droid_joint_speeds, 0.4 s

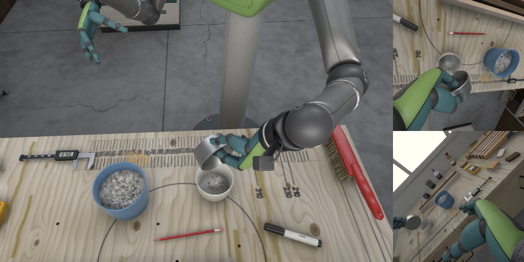R joints 24 18 0 114 63 -84 60, 528 -114 222, -9 92 -38, 96 -1 -26, 96, tips 15 -12 123, 21 106 124, 4 106 125, -13 107 122, -28 104 102. L joints 42 44 -12 80 83 -102 101, 580 315 186, 6 -96 -28, -17 -29 94, 0, tips 16 -45 121, 20 -58 124, 7 -55 123, -10 -43 56, -22 -42 51. Camera 852 516 696, -43 -40 -81, -66 75 -3

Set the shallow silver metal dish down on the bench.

[0.00, 0.00, 0.00, 0.00, 0.00, 0.00, 0.00, 0.00, 0.000, 0.000, 0.000, 0.000, 0.000, 0.000, 0.000, 0.000, 0.000, 0.000, 0.000, 0.000, 0.000, 0.000, 0.000, 0.25, 0.09, -0.37, 0.37, -0.30, -0.03, 0.05, 1.00, 0.000, 0.000, 0.000, 0.000, 0.000, 0.000, 0.000, 0.000, 0.000, 0.000, 0.000, 0.000, 0.000, 0.000, 0.000]
